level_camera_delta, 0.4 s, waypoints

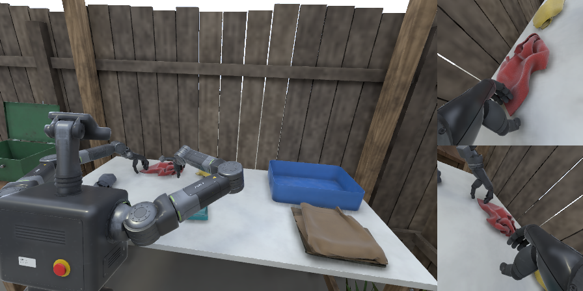R -213 548 1009, -7 98 20, -33 -21 92, 42, tips 15 19 125, 21 76 125, 4 75 125, -12 75 121, -27 78 110. L -478 624 1167, 5 100 6, -68 8 -73, 44, tips 15 -17 124, 21 -76 125, 4 -76 125, -13 -77 122, -27 -79 109. Base. Camera 641, 1 35 94, 100 -4 0

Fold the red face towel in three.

R500500500500500500501t500500500i500500500m500500500r500500500l500500500 L502504502501500500492t500495500i500505500m500505500r500505500l500505500 B500500500
